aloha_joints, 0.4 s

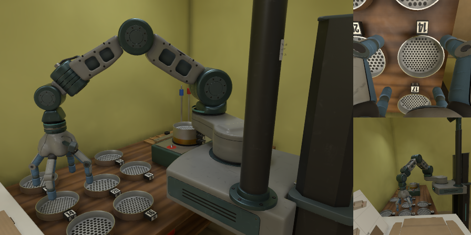R joints 25 -79 50 81 0 50 8, 484 301 93, -1 -1 -100, 70 71 -1, 139, tips 0 -79 157, 79 0 158, 0 79 158, -79 0 158. Torso joints 579. Base. Camera -235 577 478, 65 -72 -26, -74 -67 0
[0.443, -1.376, 0.866, 1.411, -0.007, 0.877, 0.148, 0.86, 0.000, -0.079, 0.157, 0.079, 0.000, 0.158, 0.000, 0.079, 0.158, -0.079, 0.000, 0.158, 0.579, 0.000, 0.000, 0.000]

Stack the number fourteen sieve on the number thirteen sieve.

[0.379, -1.333, 0.942, 1.352, 0.001, 0.847, 0.155, 0.86, 0.000, -0.079, 0.157, 0.079, 0.000, 0.157, 0.000, 0.079, 0.158, -0.078, 0.000, 0.158, 0.579, 0.000, 0.000, 0.000]
